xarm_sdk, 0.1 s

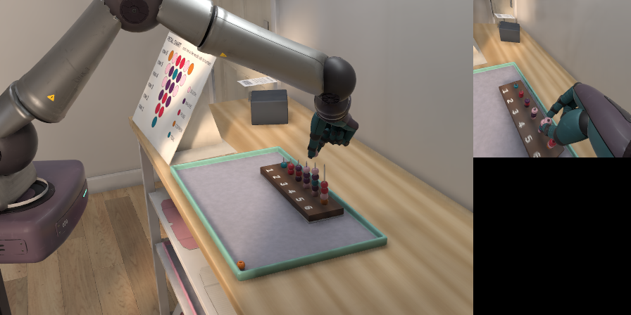R 613 196 140, -32 21 -92, 53 85 0, 3, tips 15 33 125, 16 58 126, 7 44 68, -10 41 60, -21 41 54. Camera 521 -921 598, -6 92 -39, 100 4 -5
arm.set_servo_cartesian([613.0, 196.2, 140.0, 179.8, -22.3, 147.8])
arm.set_gripper_position(29)
arm.move_thumb(15.2, 32.9, 124.8)
arm.move_index(16.0, 58.3, 125.7)
arm.move_middle(6.7, 44.1, 67.8)
arm.move_ring(-9.6, 40.7, 60.1)
arm.move_little(-21.2, 40.6, 54.0)

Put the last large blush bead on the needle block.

arm.set_servo_cartesian([631.2, 170.2, 136.1, 179.9, -22.4, 149.4])
arm.set_gripper_position(0)
arm.move_thumb(15.9, 39.2, 123.6)
arm.move_index(17.0, 51.6, 123.7)
arm.move_middle(6.7, 44.1, 67.9)
arm.move_ring(-9.9, 40.1, 59.8)
arm.move_little(-20.9, 39.8, 54.3)
